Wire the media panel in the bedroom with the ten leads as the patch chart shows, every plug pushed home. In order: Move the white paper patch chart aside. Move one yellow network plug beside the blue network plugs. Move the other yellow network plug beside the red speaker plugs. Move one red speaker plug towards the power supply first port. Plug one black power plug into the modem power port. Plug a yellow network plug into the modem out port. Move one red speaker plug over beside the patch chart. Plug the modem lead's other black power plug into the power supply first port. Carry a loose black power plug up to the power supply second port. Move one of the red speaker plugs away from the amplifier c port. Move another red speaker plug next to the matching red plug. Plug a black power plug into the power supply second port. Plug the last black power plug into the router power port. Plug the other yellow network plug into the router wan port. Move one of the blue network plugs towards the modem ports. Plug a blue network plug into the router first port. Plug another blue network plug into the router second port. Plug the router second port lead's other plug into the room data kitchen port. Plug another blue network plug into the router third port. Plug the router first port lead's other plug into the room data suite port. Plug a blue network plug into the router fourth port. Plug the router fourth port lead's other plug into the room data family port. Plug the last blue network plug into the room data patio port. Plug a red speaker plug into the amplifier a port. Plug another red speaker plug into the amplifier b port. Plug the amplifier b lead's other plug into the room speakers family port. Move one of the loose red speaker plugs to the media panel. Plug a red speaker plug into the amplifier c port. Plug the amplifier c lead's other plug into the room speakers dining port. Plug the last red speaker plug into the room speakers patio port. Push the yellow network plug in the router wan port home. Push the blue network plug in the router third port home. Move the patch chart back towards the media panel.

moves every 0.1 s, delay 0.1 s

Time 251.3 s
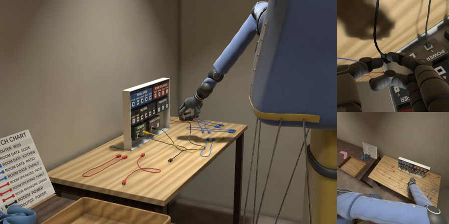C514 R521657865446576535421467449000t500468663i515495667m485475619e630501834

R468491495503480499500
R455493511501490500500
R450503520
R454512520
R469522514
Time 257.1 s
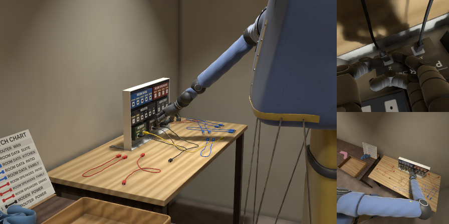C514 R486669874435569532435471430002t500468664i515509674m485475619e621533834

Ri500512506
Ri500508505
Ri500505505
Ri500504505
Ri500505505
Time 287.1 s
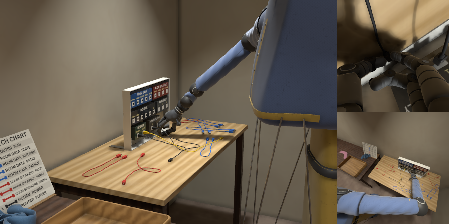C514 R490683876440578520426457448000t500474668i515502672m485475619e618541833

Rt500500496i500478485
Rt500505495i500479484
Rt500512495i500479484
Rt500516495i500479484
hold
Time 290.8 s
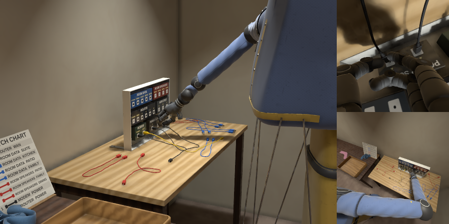C514 R489668873438574526434468432000t500470665i515497668m485475619e621530834

hold
hold
R498499500499500499500
R497498501
R497499501501500501500
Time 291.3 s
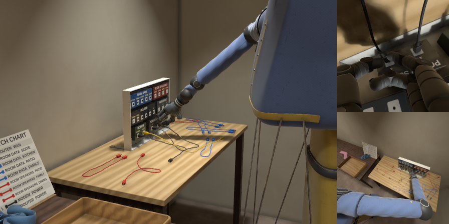C514 R488668873438574526433468432000t500470664i515497668m485475619e621531834

R498499500503500504500
R499499500503500506500
R500499500503499507500
hold
hold
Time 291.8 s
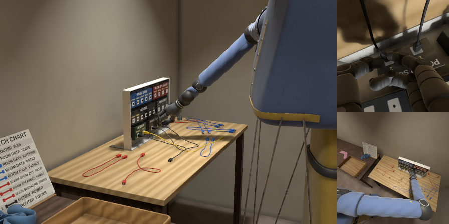C514 R488668873433569528436466431000t500470664i515497668m485475619e622531834

hold
R497498501501500501500
R495498502
R494498502
R493499503
R492499504
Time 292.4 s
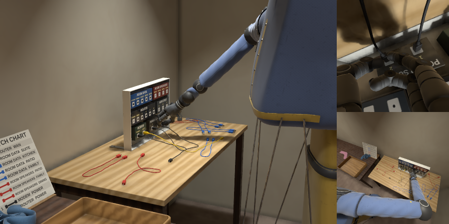C514 R487668873433569529436467431000t500469664i515496668m485475619e621532834

R492498504
R494499503
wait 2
R497499502
R499499502
R500499501
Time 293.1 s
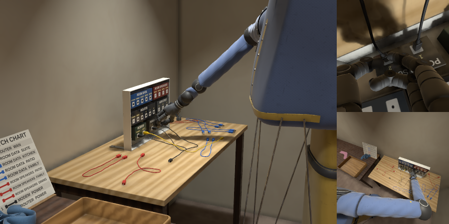C514 R486668874433569529436467431000t500469664i515496668m485475619e621533834

R501499501
R501499501
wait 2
Rt500500499i500515509
Rt500499500i500522510
Rt500499500i500525510
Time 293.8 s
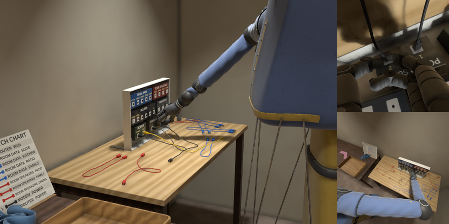C514 R486668874433568529436466431000t500470664i515501671m485475619e621532834

Rt500500501i500520507
Ri500516507
Ri500510506
Ri500506505
Ri500504504
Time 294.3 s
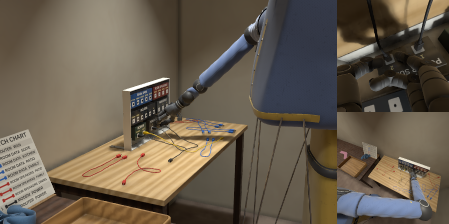C514 R487668874433568529436467430001t500469665i515512676m485475619e622532834

Ri500503504
Ri500505504
Ri500507505
Rt500500499i500510504
R500500500i500512504
R511499495i500514503
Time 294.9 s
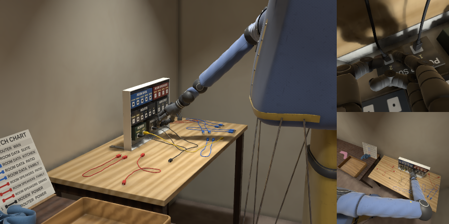C514 R487668874433568528437466430000t500469664i515509678m485475619e621532834

R525497488i500516503
R542492480i500505500
R553486474i500495498
R557483470500499501500i500491497
R553484467499496501500i500493498
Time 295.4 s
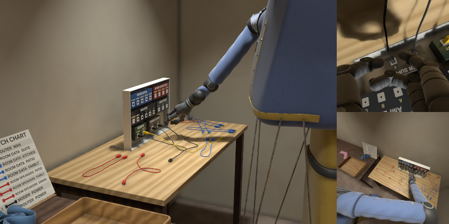C514 R505664865433568529436467430005t500469664i515518679m485475619e626518835

R539489458498488500500i500496499
R523495449497480499500
R508500445497474498500
R497502445497471498500
R492504446496470498500
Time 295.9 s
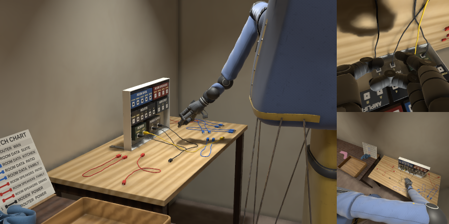C514 R518660838429570502463465414002t500469664i515513678m485475619e628502834

R490504446496470498500
R490504446497470497500
R489503445497470496500
R488503446497470496500
R488504446498469496500
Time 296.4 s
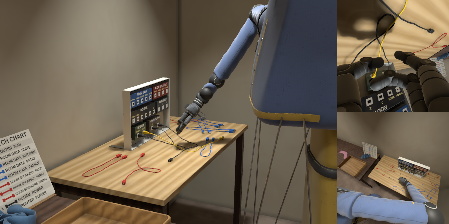C514 R513663809442573464508462408002t500469664i515513678m485475619e626509835

R488504445499469496500
R488503444499470495500
R488503444499470495500
R488504444500470495500
R488506445501470496500e466567492
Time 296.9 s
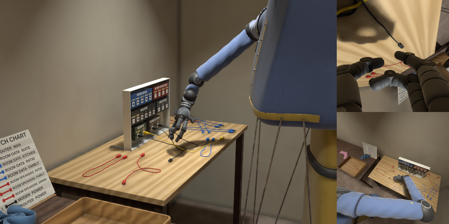C514 R509665783469575442547459422002t500469664i515513678m485475619e623527835

R488508447501471496500
R489516456501476496500
R492525468501483497500
R497525484501491498500
R500520493
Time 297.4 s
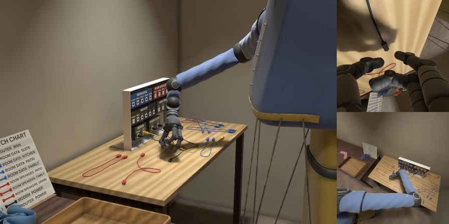C514 R505674763497577436571457444002t500469664i515513678m485475619e606556829

R501510498
R501504498
hold
hold
hold
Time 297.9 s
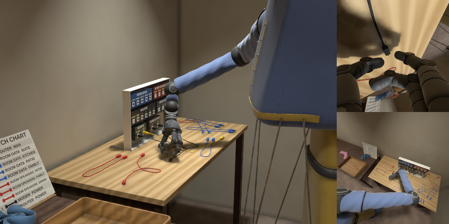C514 R504678762499577437572457445002t500469664i515513678m485475619e602561827

hold
Rt500503505
hold
hold
Rt500501502
hold
Rt500499501
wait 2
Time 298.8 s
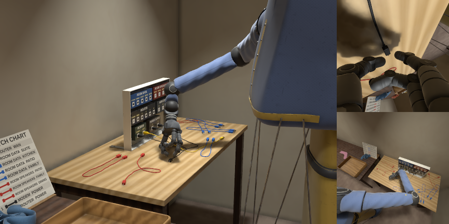C514 R504678762499577437572457445000t500471670i515513678m485475619e602561827

hold
R501505500
R501509500500501500500
R501512499
R500511499500501500500
R500509499
R501506499
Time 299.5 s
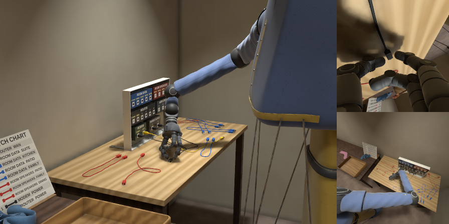C514 R504682762498577437571456445000t500471670i515513678m485475619e601564826

R501503499500500500500
Rt500502497
Rt500503495
Rt500501496
Rt500501499
